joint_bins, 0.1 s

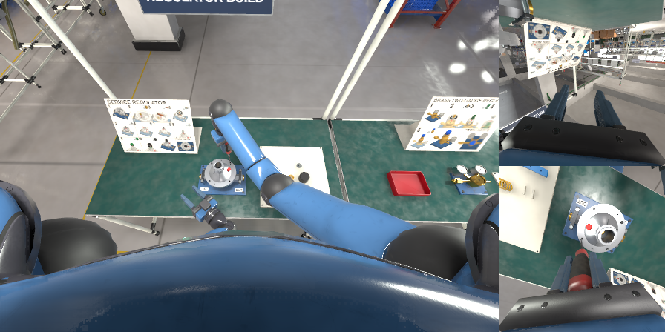R joints -35 35 68 0 -103 2, 536 105 238, 0 0 -100, -54 84 0, 30. L joints -46 -20 83 -89 -96 105, 347 258 176, 65 76 3, -75 63 22, 49. Torso joints 845. Base. Camera 93 1 942, 45 1 -89, 2 -100 0

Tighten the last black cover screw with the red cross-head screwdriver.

128 128 127 128 128 86 2 128 128 128 128 128 128 132 128 128 128 128
